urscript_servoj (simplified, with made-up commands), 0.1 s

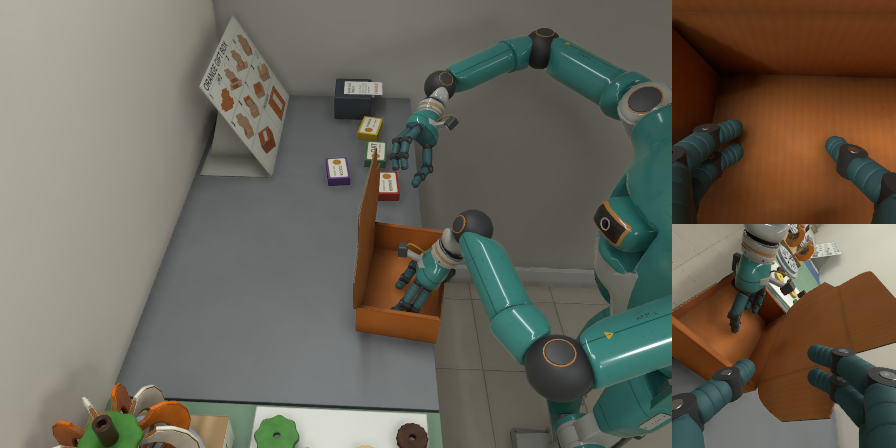R joints 69 82 -56 102 148 -37 -36, 533 -165 192, 31 87 -39, 59 14 79, 45, tips 0 -34 146, 12 28 146, -12 28 147. L joints 81 38 -67 102 -134 85 -19, 546 44 22, 50 -1 -87, -14 -99 -7, 70, tips 0 45 145, 12 -43 147, -12 -43 147. Torso joints 461. Base. Camera 639 808 920, 4 -74 -67, -100 -5 0
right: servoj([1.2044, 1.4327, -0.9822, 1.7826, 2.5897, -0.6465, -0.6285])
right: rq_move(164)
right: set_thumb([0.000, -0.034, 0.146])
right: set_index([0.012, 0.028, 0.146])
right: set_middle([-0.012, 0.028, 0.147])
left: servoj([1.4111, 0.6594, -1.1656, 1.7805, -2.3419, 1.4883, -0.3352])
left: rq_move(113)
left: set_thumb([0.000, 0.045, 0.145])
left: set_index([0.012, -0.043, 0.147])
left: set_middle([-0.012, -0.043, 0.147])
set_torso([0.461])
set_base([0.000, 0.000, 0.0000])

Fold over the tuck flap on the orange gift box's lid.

right: servoj([1.1333, 1.3328, -0.8184, 1.6515, 2.6262, -0.7011, -0.4203])
right: rq_move(173)
right: set_thumb([0.000, -0.030, 0.145])
left: servoj([1.3882, 0.6589, -1.1726, 1.7632, -2.3444, 1.4511, -0.3452])
left: rq_move(143)
left: set_thumb([0.000, 0.043, 0.146])
left: set_middle([-0.012, -0.033, 0.148])
set_base([0.000, 0.000, -0.0002])
